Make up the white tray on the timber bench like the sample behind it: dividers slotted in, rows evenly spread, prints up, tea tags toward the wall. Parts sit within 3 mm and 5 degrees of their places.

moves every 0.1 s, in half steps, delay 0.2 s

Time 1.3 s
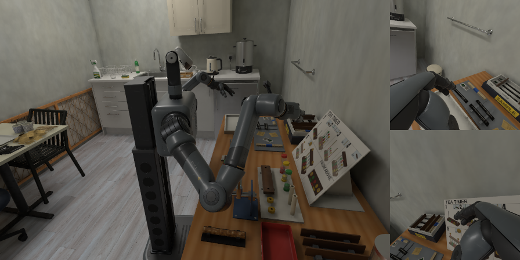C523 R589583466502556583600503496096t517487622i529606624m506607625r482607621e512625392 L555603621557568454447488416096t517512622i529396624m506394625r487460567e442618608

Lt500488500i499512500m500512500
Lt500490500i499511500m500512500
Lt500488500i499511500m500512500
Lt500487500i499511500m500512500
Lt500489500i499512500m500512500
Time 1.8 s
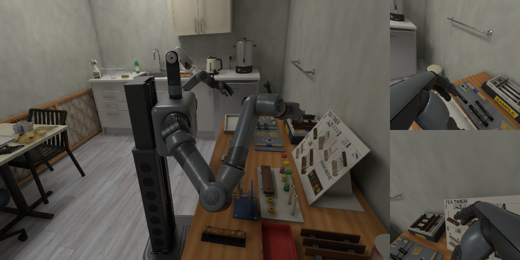C523 R589583466502556583600503496096t517487622i529606624m506607625r482607621e512625392 L555602621557568454447488416061t517493624i527416625m506415625r487460567e442617609

Lt500490500i499512500m500512500
Lt500491500i499506500m500507500
L500498500t500492500i499506500m500505500
R500494500e500494500 L500492500t500497499i500504499m500503499e500494500
R500484500e500484500 L500484500t501485496i499511497m500510497r500500498e500484500
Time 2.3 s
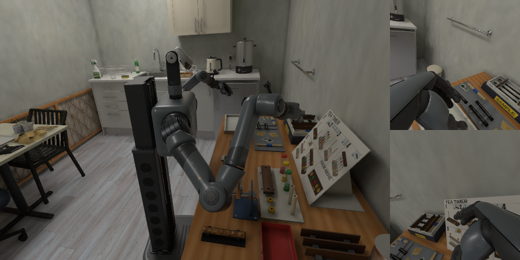C523 R589583466502556583600503496096t517487622i529606624m506607625r482607621e512625392 L555601621557568454447488416031t517477624i526430625m506430625r487460567e442617609

R500472500e500474500 L500474500t500498500i500502500m500501500r500501500e499474498
R500464500e500464500 L499464498t501489498i500505499m500504499r500500499e499464498
R500456500e500456500 L499456498t499505502i500495502m500497502r500500501e500456500
R499448498e504450498 L500448500i500496501m500498501e502452504
R499446498e506450499 L500446500e502452506
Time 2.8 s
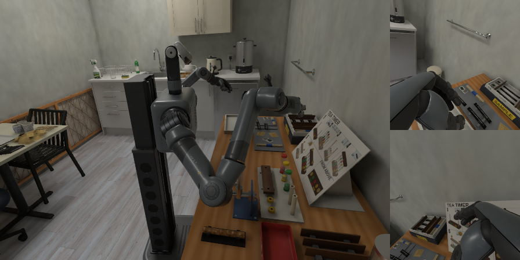C523 R589574466502556583600503496096t517487622i529606624m506607625r482607621e512617393 L555592621557568454447488416018t517469623i525435624m506434624r487460566e442609609

R500452500e504454500 L500452500e501456502
R500458500e500458500 L500458500t500501500e500458500
R498458501e500458500 L500460500e500458500
R498460501e498460501 L500462500e499460498
R500460500e498458501 L500460500e499458498
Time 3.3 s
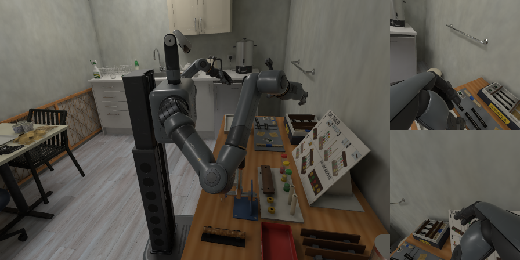C523 R589562465502556583600503496096t517487622i529606624m506607625r482607621e513604392 L555580621557568454447488416024t517473624i525433625m506433625r487460567e443597610

R500458500e498458501 L500456500e499458498
R500454500e502454499 L498452501e501454502
R500456500e502456499 L498456501e500458500
R500458500e500458500 L500458500e500458500
R500458500e498458501 L500458500e500458500
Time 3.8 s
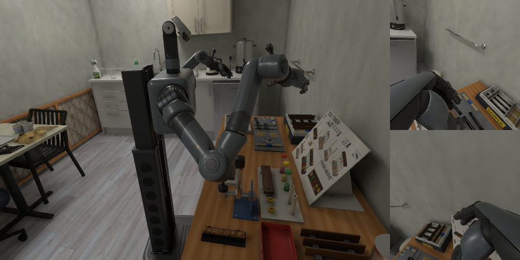C523 R589550466502556583600503496096t517487622i529606624m506607625r482607621e513593392 L555569622557568454447488416024t517474624i525433625m506433625r487460567e443585610

R500460500e498458501 L500460500e499458498
R500458500e498458501 L499460498e499458498
R500456500e500456500 L499456498e500456500
R500454500e500456500 L500454500e501456502
R500458500e500458500 L500456500e500456500
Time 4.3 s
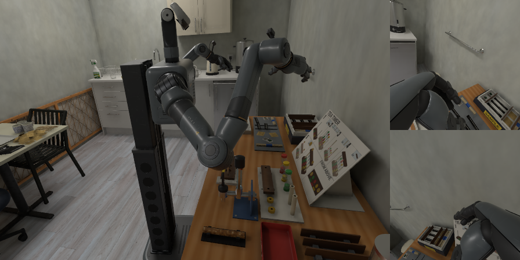C523 R589538466502556583600503496096t517487622i529606624m506607625r482607621e513581392 L555556621557568454447488416024t517474624i525433625m506433625r487460567e442573610

R500460500e497460499 L500460500e499458498
R500468500e494464501 L500468500e498462494
R499476498e494472501 L500476500e498472494
R500486500e496486500 L500488500e498484496
R500496500
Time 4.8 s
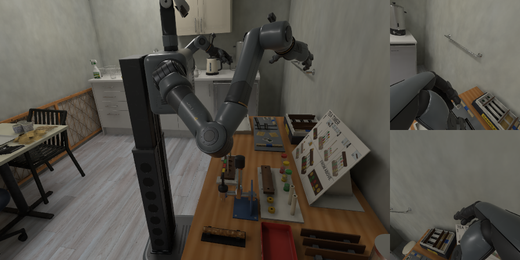C523 R589530466502556583600503496096t517487622i529606624m506607625r482607621e512571392 L555548621557568454447488416024t517474624i525433625m506433625r487460567e442563609

hold
hold
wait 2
B500500499
R500498500 L500498500 B500500494
B500500488
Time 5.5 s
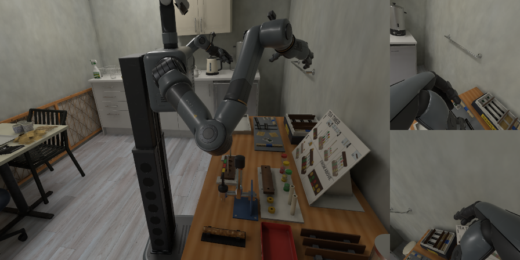C523 R589529466502556583600503496096t517487622i529606624m506607625r482607621e512571392 L555547621557568454447488416024t517474624i525433625m506433625r487460567e442563609

B500500480
L501498497 B500500473
R498500496 B500500467
B500500462
B500500457
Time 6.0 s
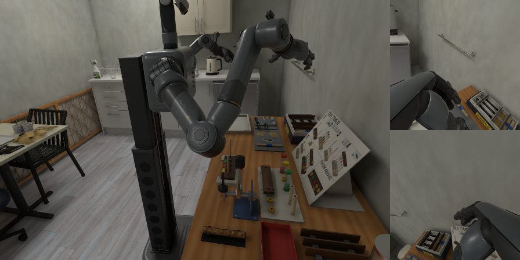C523 R586529456508556583599503488096t517487622i529606624m506607625r482607621e503570389 L564547614553568450440488421024t517474624i525433625m506433625r487460567e450562610

B500500451
L502500499 B500500446
L501500497 B500500441
B500500437
R499498498 B500500432
